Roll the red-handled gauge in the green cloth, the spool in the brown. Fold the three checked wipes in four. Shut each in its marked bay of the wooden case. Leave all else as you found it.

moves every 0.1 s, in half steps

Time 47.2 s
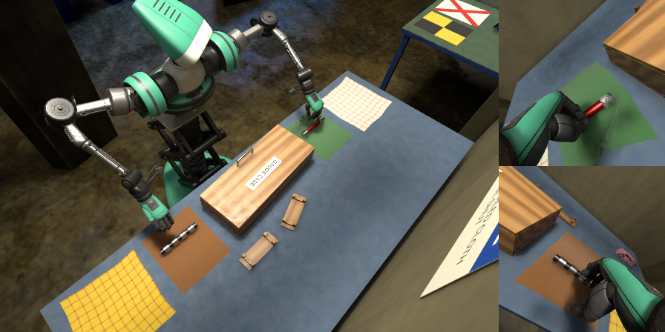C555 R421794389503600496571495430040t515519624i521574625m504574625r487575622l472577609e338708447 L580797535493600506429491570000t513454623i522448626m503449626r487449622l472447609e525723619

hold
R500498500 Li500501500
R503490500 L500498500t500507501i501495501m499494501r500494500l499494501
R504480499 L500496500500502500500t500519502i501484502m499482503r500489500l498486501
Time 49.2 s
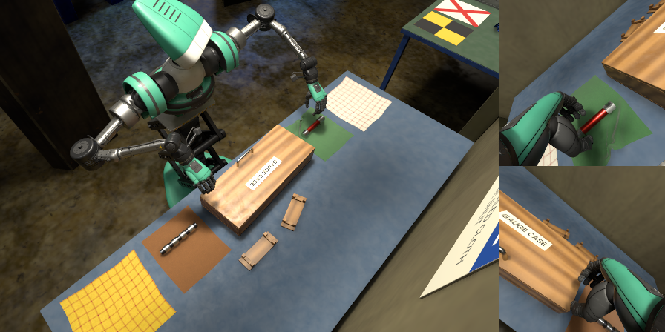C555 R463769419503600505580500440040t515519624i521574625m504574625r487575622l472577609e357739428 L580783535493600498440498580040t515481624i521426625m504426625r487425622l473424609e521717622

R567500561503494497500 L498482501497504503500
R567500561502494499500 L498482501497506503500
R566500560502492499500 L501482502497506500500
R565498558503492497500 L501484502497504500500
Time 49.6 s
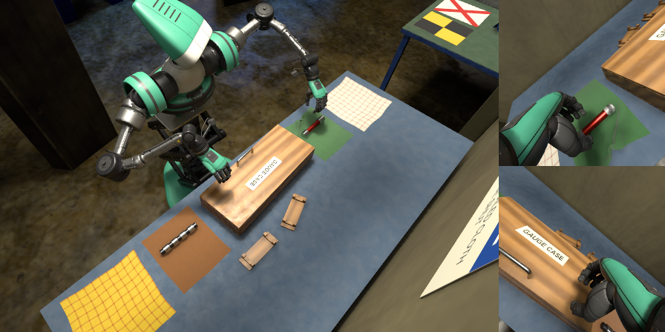C555 R477769432504600507582501443040t515519624i521574625m504574625r487575622l472577609e376753423 L580780535492600496443499582040t515481624i521426625m504426625r487425622l473424609e520717622

R558498553503494497500 L501484502496504501500
R551500547500494497500 L500484503
R535500534500496497500 L498490501498504501500
R522500521 L499494498
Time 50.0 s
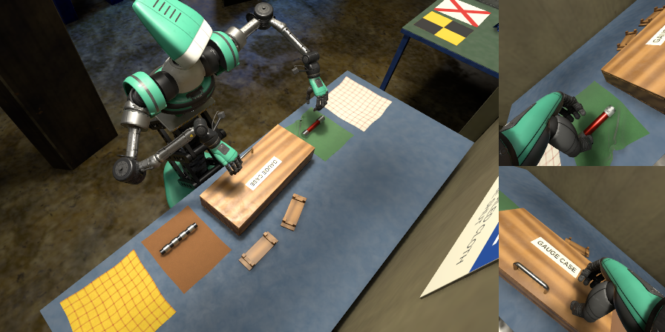C555 R486769440506599508584500446040t515519624i521574625m504574625r487575622l472577609e390758422 L580778535491599494445500584040t515481624i521426625m504426625r487425622l473424609e520716623

R510500510 L499496498
hold
hold
hold
B500501500
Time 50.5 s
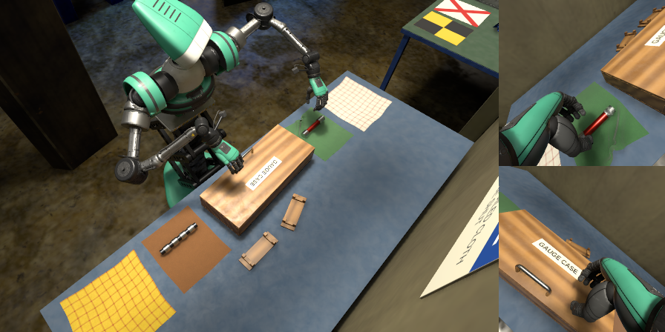C555 R487769441506599508584500446040t515519624i521574625m504574625r487575622l472577609e392758422 L580777535491599494445500584040t515481624i521426625m504426625r487425622l473424609e520716623

B500506500
B499512500
R503498503 B499519500
B499526500
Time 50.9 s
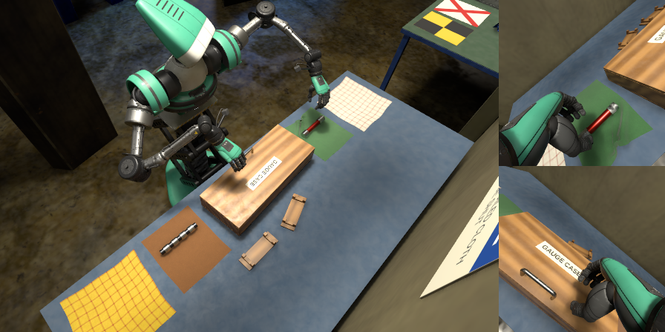C555 R490769445506599509584500446040t515519624i521574625m504574625r487575622l472577609e394758426 L583777539491599494445500584040t515481624i521426625m504426625r487425622l473424609e523716626

B499532499
B498537499
B498543500
B498548500
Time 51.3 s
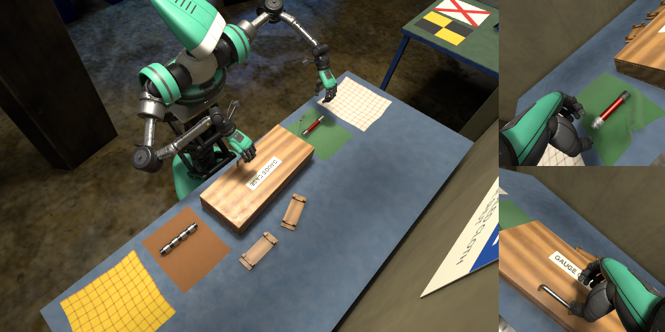C555 R501769457506599509584500446040t515519624i521574625m504574625r487575622l472577609e404758437 L594777551491599494445500584040t515481624i521426625m504426625r487425622l473424609e533716637

B497552499
B497555499
B497558500
B497559500
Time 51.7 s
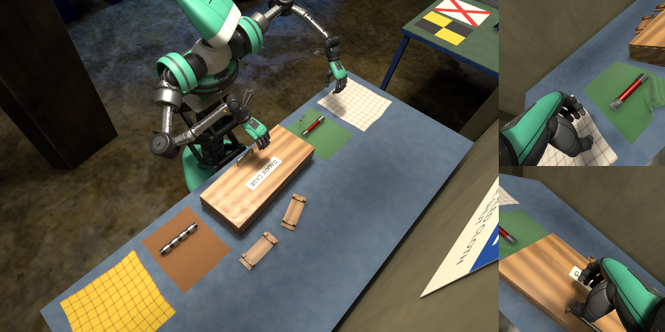C555 R516769474506599508584500446040t515519624i521574625m504574625r487575622l472577609e419758453 L610777568491599494445500584040t515481624i521426625m504426625r487425622l473424609e548716654

B497560499
B497561499
B497561500
B497560500
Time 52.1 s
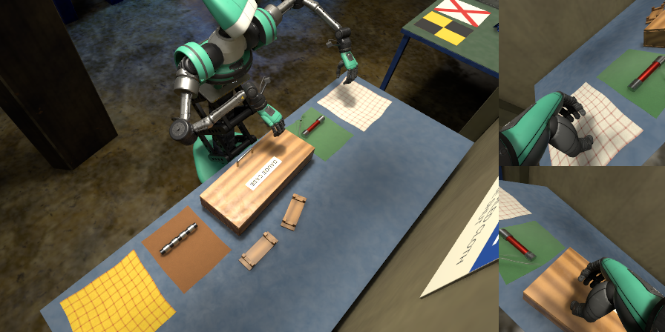C555 R533769493506599508584500446040t515519624i521574625m504574625r487575622l472577609e436758472 L627777587491599494446500584040t515481624i521426625m504426625r487425622l473424609e565716672

B498557500
B498555499
B498551499
B497547499
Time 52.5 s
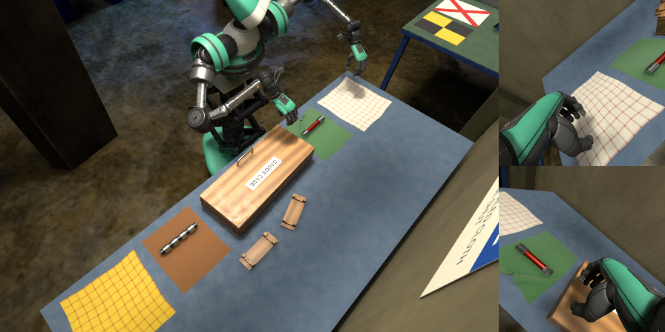C555 R548769509506599508584500446040t515519624i521574625m504574625r487575622l472577609e451758489 L642777602491599494446500584040t515481624i521426625m504426625r487425622l473424609e580716689

B498542500
B498537500
B499531500
B499525500
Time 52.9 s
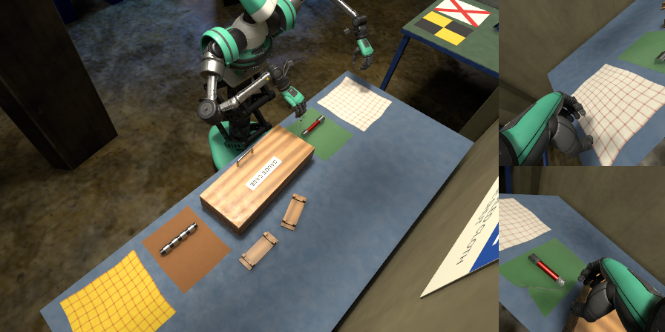C555 R558769520506599508584500446040t515519624i521574625m504574625r487575622l472577609e461758500 L651777613491599494446500584040t515481624i521426625m504426625r487425622l473424609e591716700

B499519500
B499512500
hold
hold
